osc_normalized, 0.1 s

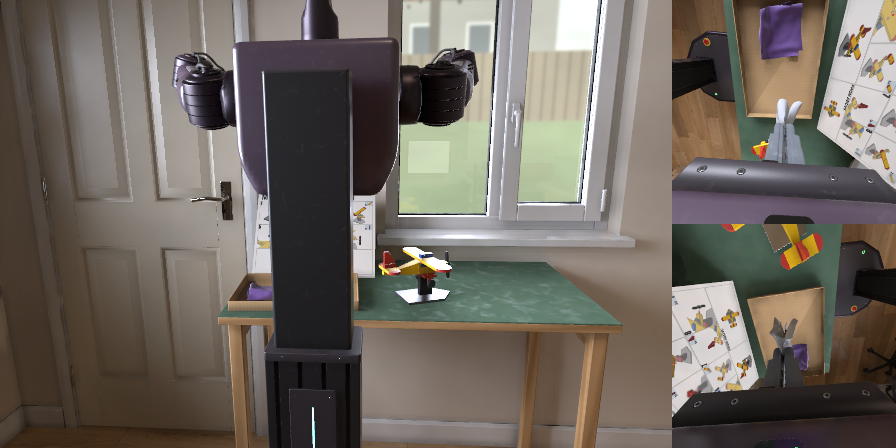R 477 -6 303, 0 12 -99, -100 1 0, 3. L 478 84 303, -1 -13 -99, 100 0 -1, 3. Base. Camera -866 -104 514, 97 9 -21, 9 -100 -1

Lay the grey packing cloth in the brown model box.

[0.000, 0.000, 0.000, 0.000, 0.000, 0.000, 0.89, 0.000, 0.000, 0.000, 0.000, 0.000, 0.000, 0.95, -0.004, 0.053, 0.001]
